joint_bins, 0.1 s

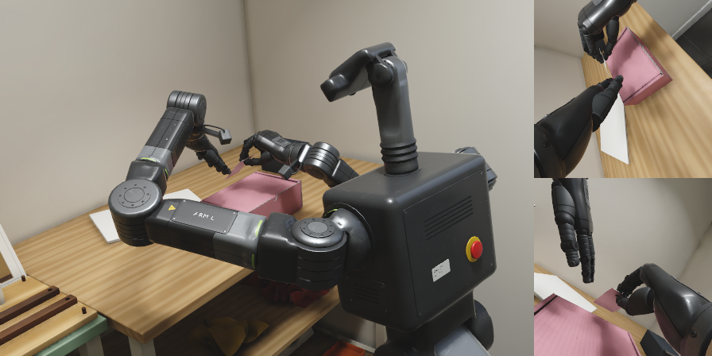R joints 53 17 -37 124 -8 -68 38, 587 -52 167, 80 17 -57, 56 12 82, 0, tips 15 42 124, 24 53 125, 6 53 125, -10 42 56, -22 41 51. L joints 110 34 -73 90 89 -84 -20, 565 123 162, 23 30 -93, -34 92 21, 30, tips 55 -104 74, 27 -144 97, 4 -154 102, -18 -145 98, -40 -123 85. Torso joints 179. Base. Camera -603 853 701, 72 -59 -37, -65 -75 -8

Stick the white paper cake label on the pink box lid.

128 128 128 128 128 128 128 0 128 128 128 128 128 128 128 128 128 128 129 127 128 128 128 128 128 128 128 128 128 128 78 128 128 128 128 128 128 128 128 128 128 128 128 128 128 128 128 128 128 128
